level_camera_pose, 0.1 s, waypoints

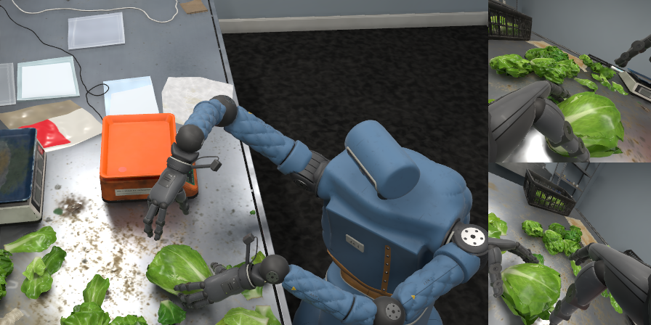R -136 1204 1204, 3 99 -10, -62 -5 -78, 96, tips 17 -13 122, 29 106 123, 6 107 125, -13 40 67. L -62 1327 1125, -56 56 61, 70 -7 71, 96, tips 17 13 122, 29 -106 123, 6 -107 125, -18 -107 121. Camera 1382, 3 64 77, 100 -4 0
R466801551503599490438495422096t500500500i500500500m500500500r500500500 L484832531444556561570493571096t500500500i500500500m500500500r500500500

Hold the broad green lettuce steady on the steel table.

R466801551504599491438495422096 L482833533444556561570493571096
